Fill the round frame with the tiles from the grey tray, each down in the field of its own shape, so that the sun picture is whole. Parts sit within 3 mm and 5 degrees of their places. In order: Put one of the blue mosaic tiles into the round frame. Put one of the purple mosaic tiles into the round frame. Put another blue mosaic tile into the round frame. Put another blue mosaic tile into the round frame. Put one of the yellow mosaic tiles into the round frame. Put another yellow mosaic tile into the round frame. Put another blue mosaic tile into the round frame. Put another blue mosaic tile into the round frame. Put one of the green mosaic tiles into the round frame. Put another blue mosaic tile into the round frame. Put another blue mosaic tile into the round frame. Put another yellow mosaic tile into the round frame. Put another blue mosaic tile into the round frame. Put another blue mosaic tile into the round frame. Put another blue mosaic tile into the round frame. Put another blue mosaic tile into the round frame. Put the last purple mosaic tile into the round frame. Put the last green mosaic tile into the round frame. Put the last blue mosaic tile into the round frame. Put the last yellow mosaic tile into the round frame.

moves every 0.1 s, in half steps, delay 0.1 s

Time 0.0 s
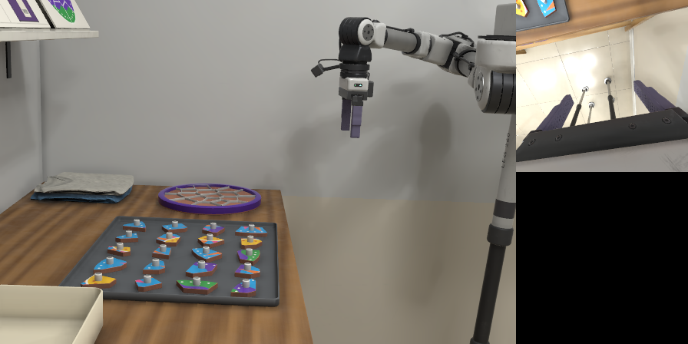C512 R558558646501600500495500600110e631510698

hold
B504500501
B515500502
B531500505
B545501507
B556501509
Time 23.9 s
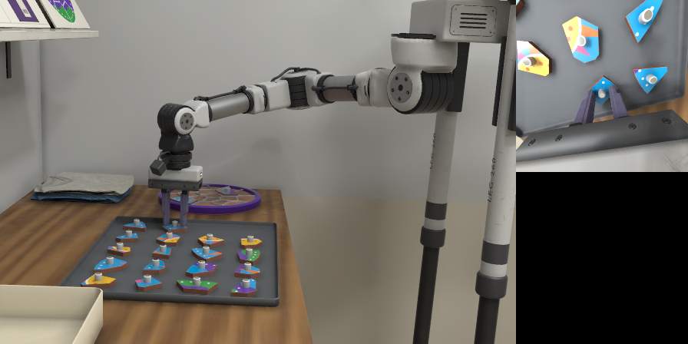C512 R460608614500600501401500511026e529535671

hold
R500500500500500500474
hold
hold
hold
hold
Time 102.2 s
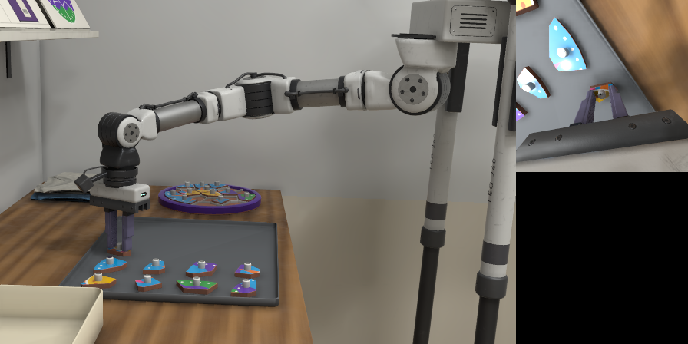C512 R438609572500600500411500545022e502537634

hold
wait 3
R500486500
R501470502
R505458514500494500500
R511458529500488500500
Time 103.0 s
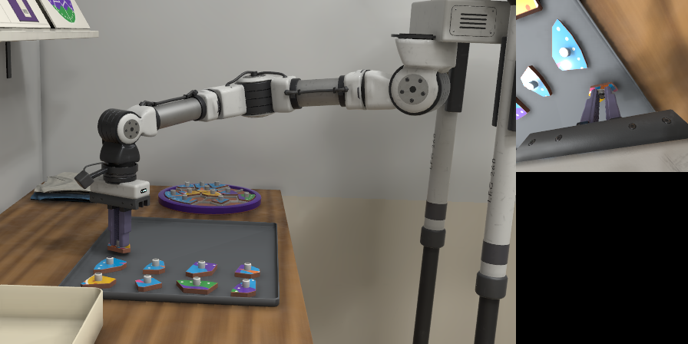C512 R438606572500600500411500545012e502536634

R520464557500478500500
R531472583500470500500e538482576
R541484608502460499500e551482591
R547492621502454499500e566488598
R549500627500452497500e575492597
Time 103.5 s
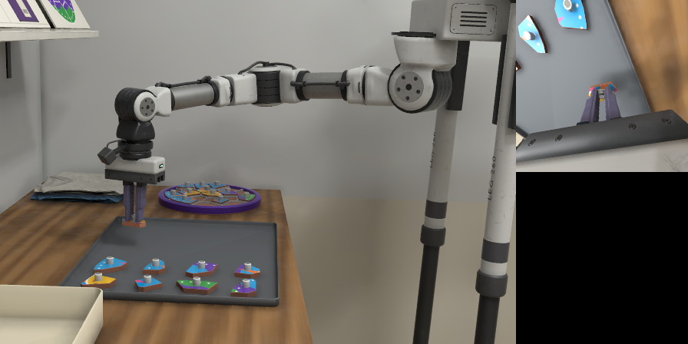C512 R444598589499600501403499525012e510531650

R548496628499452498500e580488590
R549500627500452500500
R549500627502452499500
R549500627502450499500e587494566
R548500628502450499500e586490557
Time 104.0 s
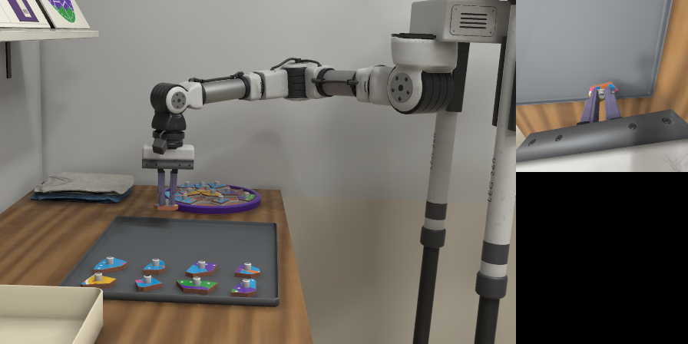C512 R456597621500600500402500482012e530529672

R549500629500452500500e590490552
R550502628500452500500e587496544
R549504627500452500500e588496539
R547502623502452499500e577494530
R541502608502458499500e564496521
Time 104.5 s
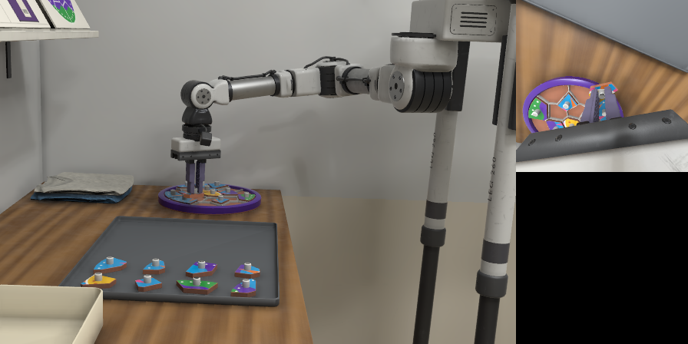C512 R469598653500600500418500443012e553528685

R533506586502466499500e549498515
R520506557500478500500
R512504535500486500500
R507502517
hold
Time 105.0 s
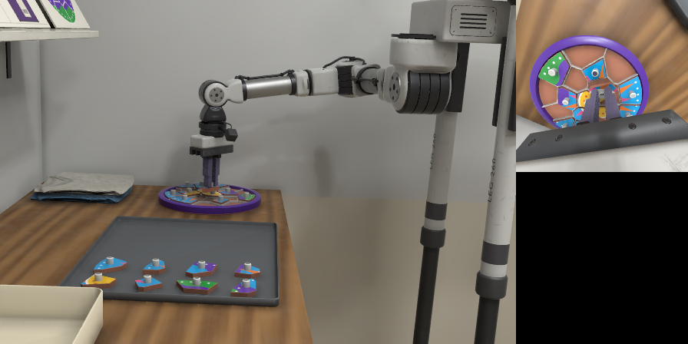C512 R476599673500600500436500423012e564528689

hold
hold
R500514497
R502528499
R500532500
R498524501
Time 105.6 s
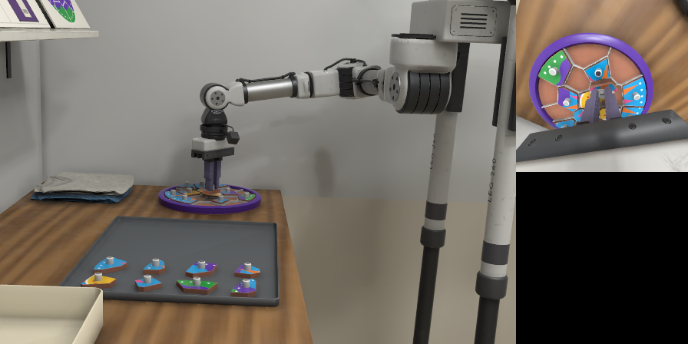C512 R477602674500600500437500423012e565529689

R499518498
R500514500
R500508500
R500506500
hold
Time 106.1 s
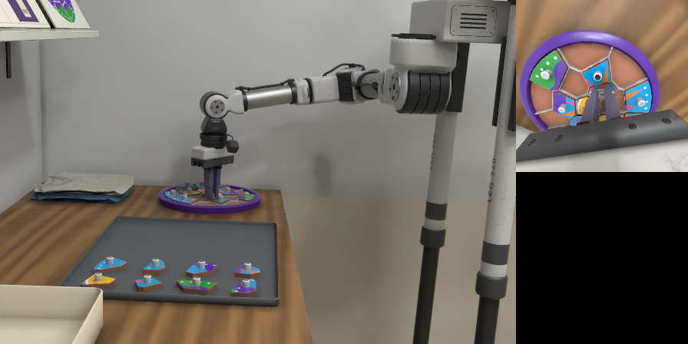C512 R477606674500600500437500423012e564532689

hold
R500502500500500500514
hold
hold
hold
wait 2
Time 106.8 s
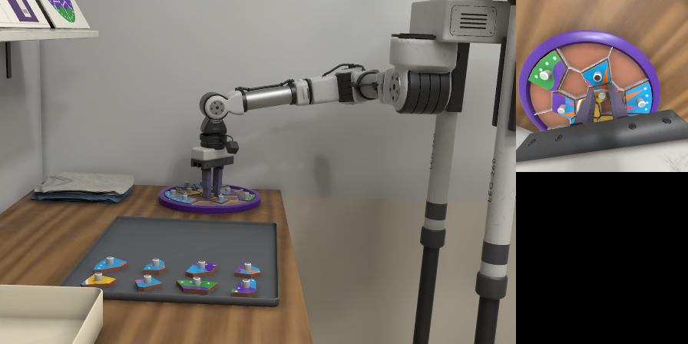C512 R477606674500600500437500423026e564532689

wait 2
R500486500
R502474499
R504468488500498500500e501474502
R505470469500496500500e501476502
R510476437500494500500e494484499
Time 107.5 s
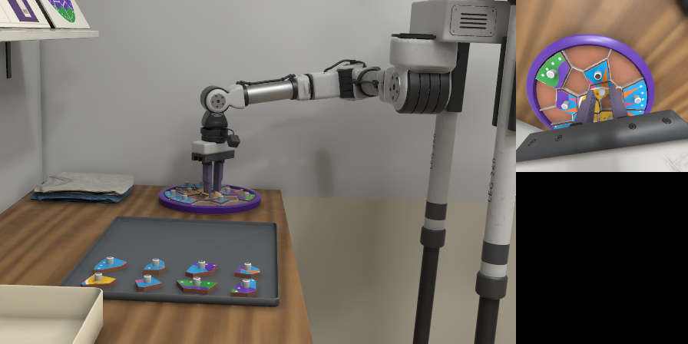C512 R477602672500600500437500422026e565530689

R516482408500492500500e494490499
R521488383500490500500e482492495
R526496370499488498500e477500494
R526498362499488498500e460502489
R528500361500488500500e450502484
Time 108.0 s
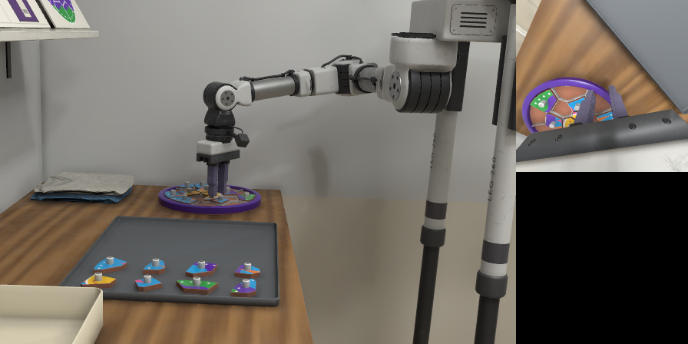C512 R482598646500600500444500417026e562527688

R528502361500488500500e443504481
R525498361500488500500
R527500360499488498500
R527500360497488500500
R526502362497486500500e411512445
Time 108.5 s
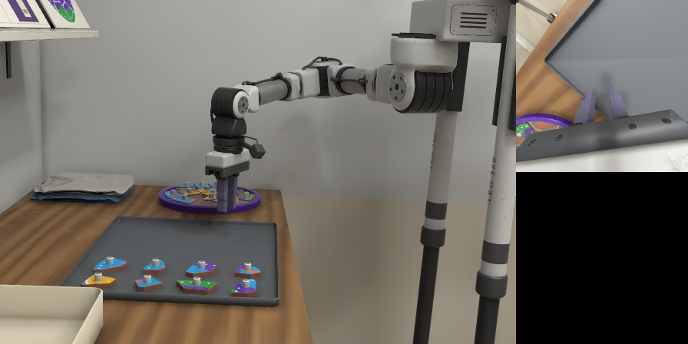C512 R489598610500600501453501412026e545528682

R526500362500486500500e402508432
R528500361500488500500e400506423
R528502361500488500500e402514412
R526504362499488498500e407512401
R526512365499488498500
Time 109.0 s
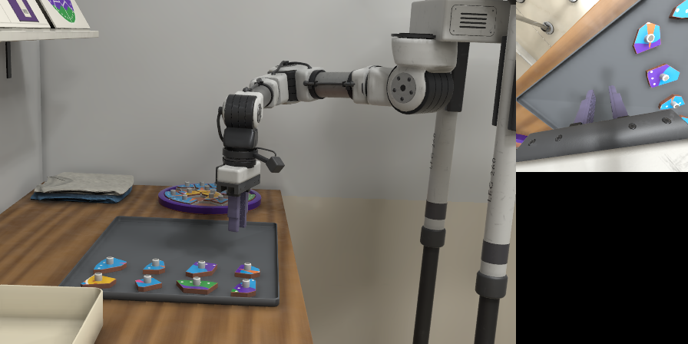C512 R496598575500600501463501407026e521531664

R524518384498490501500
R518520407498492501500
R511518439498494501500
R507514461
R502508482
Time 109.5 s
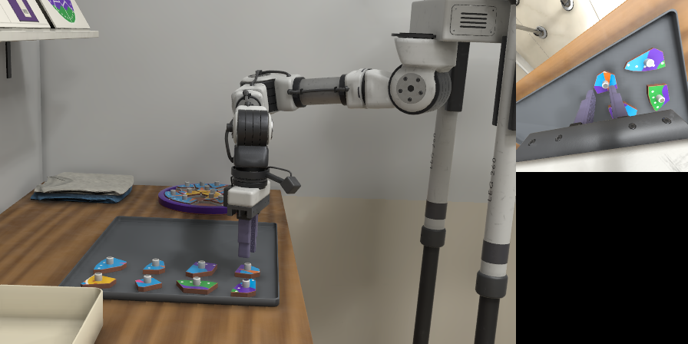C512 R501603551500600501470501404026e505536641

hold
R500500500
hold
R500502500
R501514502
R501526502
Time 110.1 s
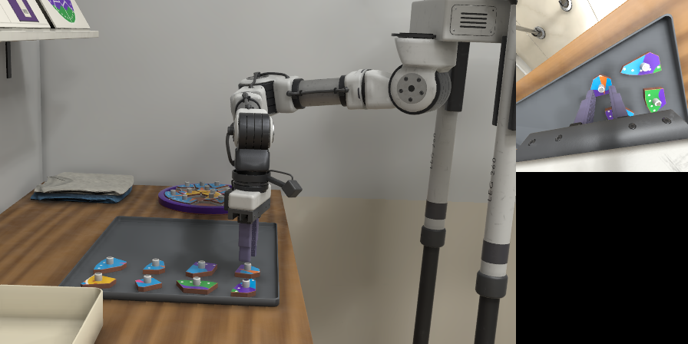C512 R501604549500600500471500404026e504537639

R501528502
R500520500
R500510500
hold
hold
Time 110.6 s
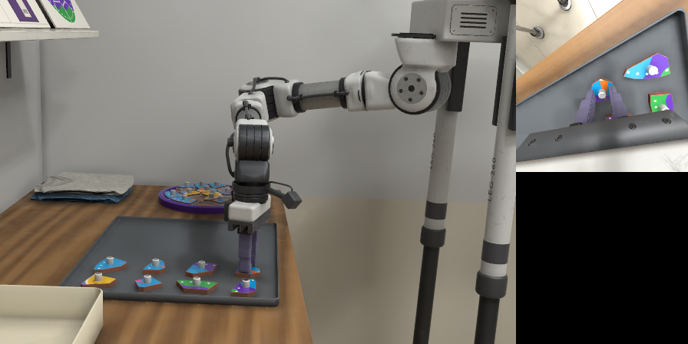C512 R501609549500600500471500404026e505540639

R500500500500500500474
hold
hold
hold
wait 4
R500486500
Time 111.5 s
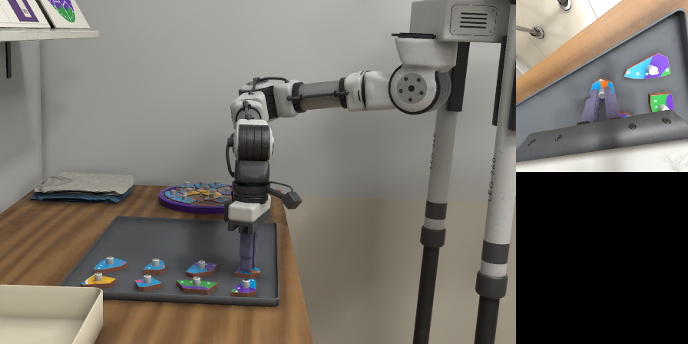C512 R501609549500600500471500404011e505540639

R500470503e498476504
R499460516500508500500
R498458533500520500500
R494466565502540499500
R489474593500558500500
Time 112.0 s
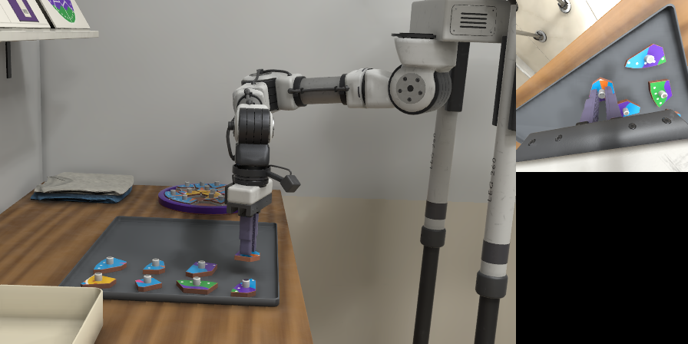C512 R501601554500600500462500408013e506535642

R487484621499574498500e577492610
R487492636500584500500
R486496644502590499500
R486500644502590499500
R486500644500590500500e616500583
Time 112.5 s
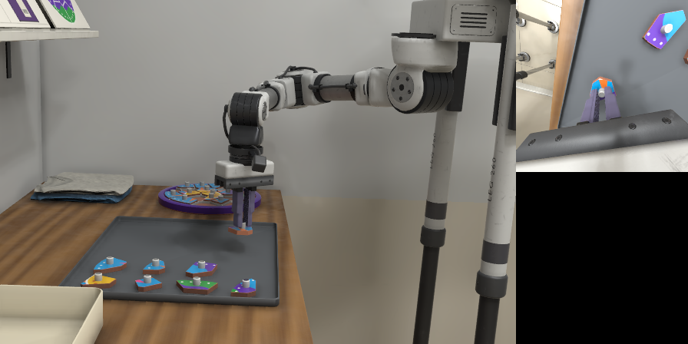C512 R497597586500600500411500454012e526534668

R486500644500588500500e614492569
R486500644500588500500
R484500645502588499500
R486498644502588499500
R486500644502590499500e586498525
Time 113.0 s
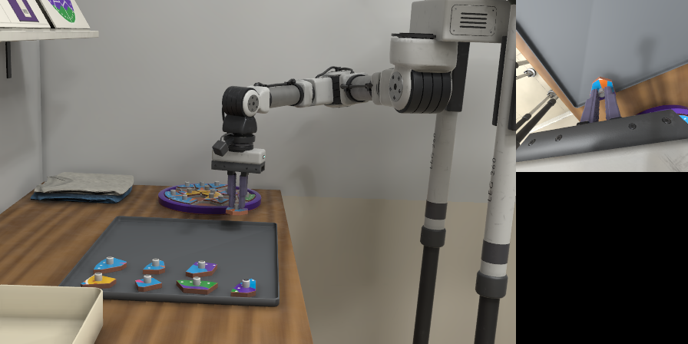C512 R494597623500600500405500531012e555534686

R486500644500590500500e576498518
R485500642501588502500e565498513
R485502642501588502500e552504508
R485502640500586500500e538502505
R489504620500574500500
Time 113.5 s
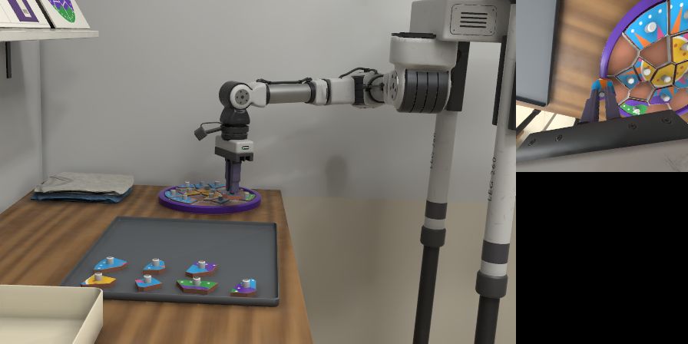C512 R490598660500600500456500590012e574535690

R491506596502560499500
R493506563502540499500
R496504539503524500500
R498502518501512502500
hold
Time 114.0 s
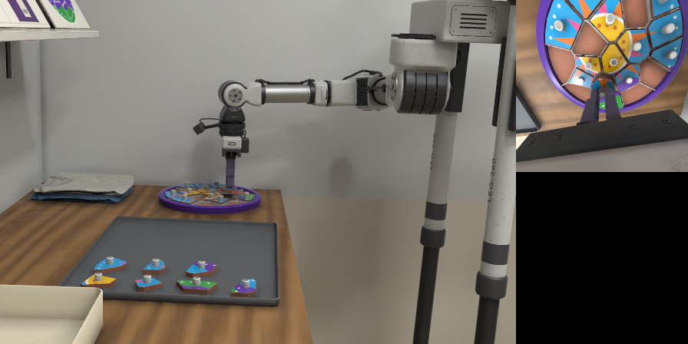C512 R488599678501600500495500600012e577536690

R500498500500500500500
hold
R499502498500500500500
R497514500500506500500
R497526500500512500500
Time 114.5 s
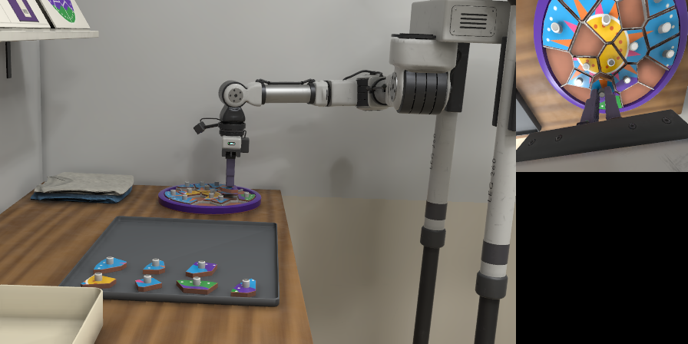C512 R488599679500600500497500600012e577536690

R498528501500512500500
R500524500
R500518500e497500500
R500514500e500498500
hold
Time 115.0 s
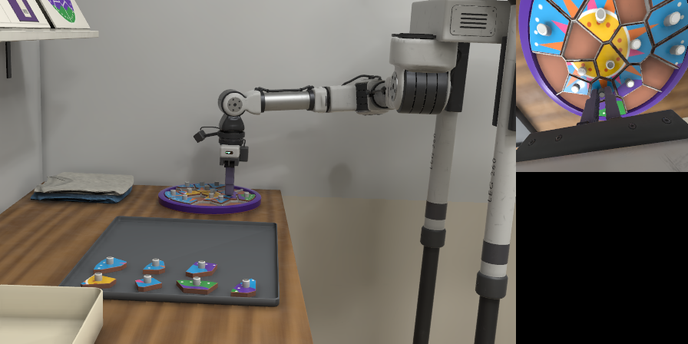C512 R488605679501600500503500600012e577539690

R497510500
hold
hold
R497512500
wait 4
R497506500
R497502500500498500514
hold
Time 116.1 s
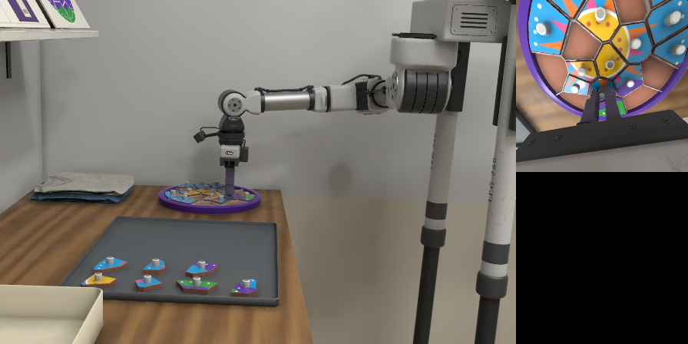C512 R488605679501600500503500600012e577539690

hold
hold
hold
hold
hold
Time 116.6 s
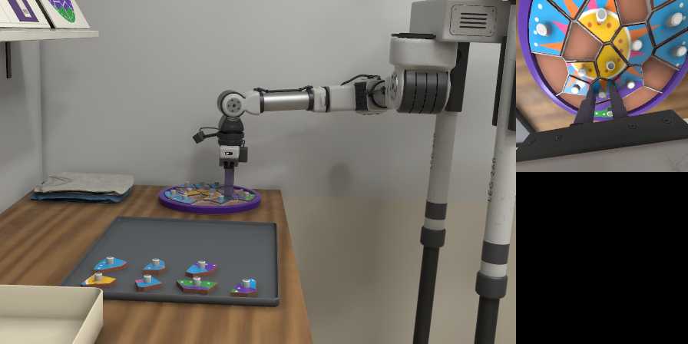C512 R488605679501600500503500600026e576539690

hold
R500486500
R500474497
R500470486500502500500
R499478467
R497484436500504500500
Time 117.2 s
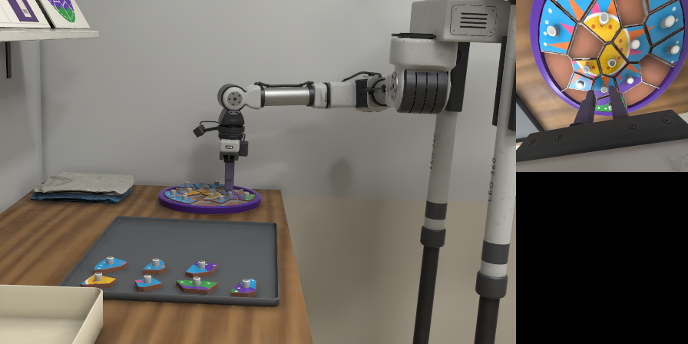C512 R488601677501600500503500600026e577537690

R494488407500506500500e476500497
R491492379500506500500e459500494
R491496365500508500500e447504491
R491498358500508500500e434510485
R491500358498508501500e425510479
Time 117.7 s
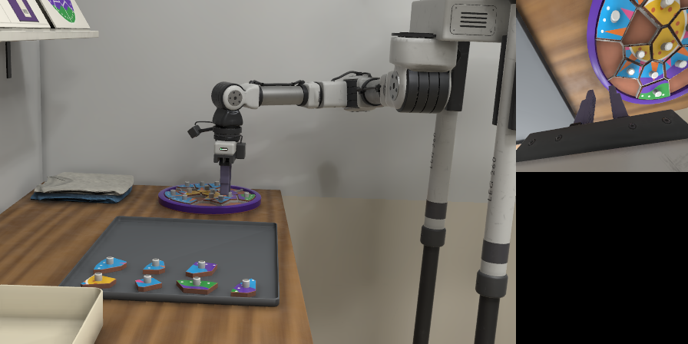C512 R486598649500600501509499600026e569537689

R492500355497508500500
R492500355499508498500
R490500356500508500500e400514455
R491500358498508501500e399510446
R491500358498508501500e399514436
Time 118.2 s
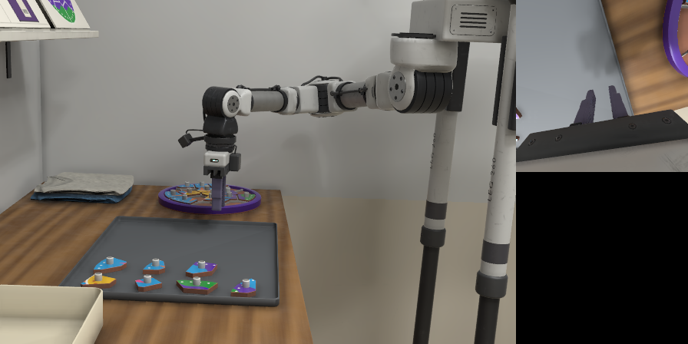C512 R483598613500600501516499599026e546540681

R491500358500510500500e397512426
R490500356500510500500e399512414
R492502355498508501500e405510405
R493506356497508500500e413508400
R492512362498508501500
